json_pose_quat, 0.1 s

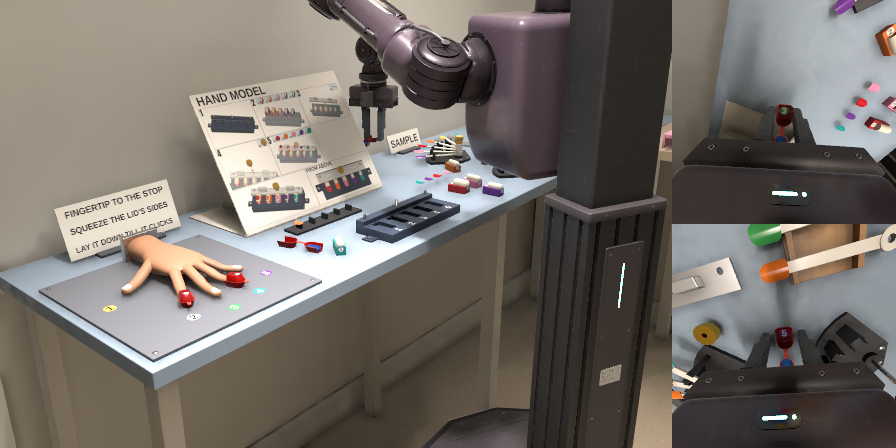R 536 -236 14, 0 0 -100, -96 -28 0, 40. L 554 121 105, 0 0 -100, -72 -69 0, 24. Base. Camera -978 825 493, 87 -34 -34, -37 -93 -3
{"right": {"position": [0.536, -0.236, 0.014], "rotation": [0.001, 0.801, -0.598, 0.000], "gripper": 0.040}, "left": {"position": [0.554, 0.121, 0.105], "rotation": [0.001, -0.920, 0.391, 0.000], "gripper": 0.024}, "base": [0.000, 0.000, 0.000]}

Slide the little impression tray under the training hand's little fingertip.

{"right": {"rotation": [0.001, 0.801, -0.598, 0.001], "gripper": 0.036}, "left": {"gripper": 0.021}}
